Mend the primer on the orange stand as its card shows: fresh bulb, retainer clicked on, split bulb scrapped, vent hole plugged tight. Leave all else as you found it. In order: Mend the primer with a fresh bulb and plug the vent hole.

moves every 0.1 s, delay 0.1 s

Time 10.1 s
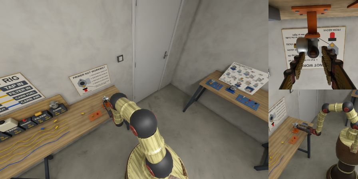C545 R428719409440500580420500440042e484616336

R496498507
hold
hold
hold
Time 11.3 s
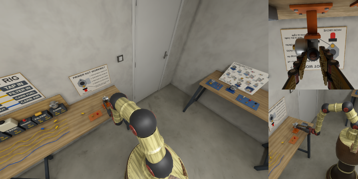C545 R428719408440500580420500440030e484616335

hold
hold
hold
hold
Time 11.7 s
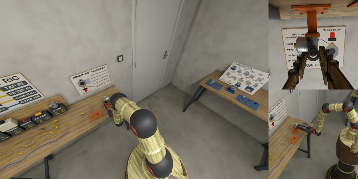C545 R428718408440500580420500440030e484616336

R506498494
R510499488499500499500
R512501485496500497500
R510502487492499494500
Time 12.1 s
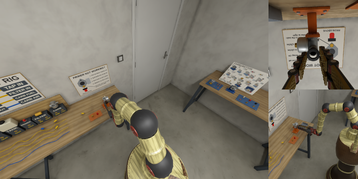C545 R431719405440501580420500440030e484615335

R509504490488499491500
R508505491485499489500
R507506492484499489500
R506506493484499488500
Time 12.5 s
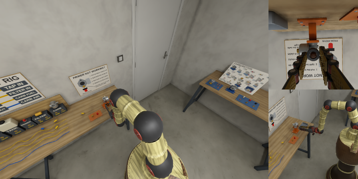C545 R434721400441526577421500439030e487601332

R505506494484500488500
R504506495483500488500
R503506496483500488500
R503506498484500488500
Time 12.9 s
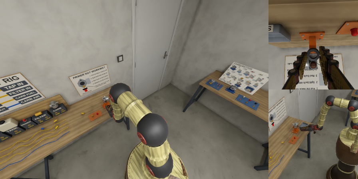C545 R435725398447551568421500438030e490588329

R501506500484500488500
R500506502484500488500
R498505505484500488500
R498505505484500488500
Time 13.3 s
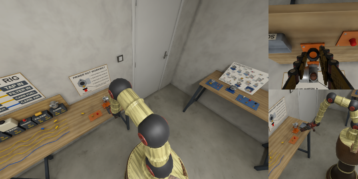C545 R435728399458573554421500438030e490581329

R498505505484500488500
R498505504484500488500
R499505503484500488500
R499505502484500488500
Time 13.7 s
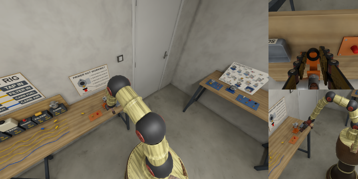C545 R434731401472589536421500438030e488580332

R500505502484500488500
R500505502484500488500
R500505502484500488500
R500506502485501489500
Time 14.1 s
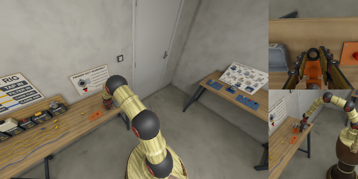C545 R433734402488598515421500438030e484585337

R501509500487501490500
R501512500490500493500
R502514499494500496500
R502513500498500499511
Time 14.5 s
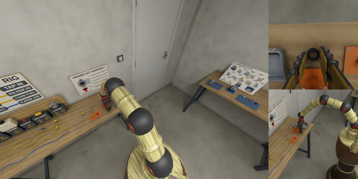C545 R433739402500600500421500439030e480594343

R502508500500500500500
R501503500
hold
hold
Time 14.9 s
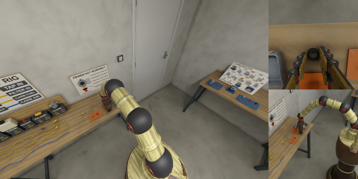C545 R433741402500600500421500439033e479596344

hold
hold
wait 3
R501490499
R501482499501500501488
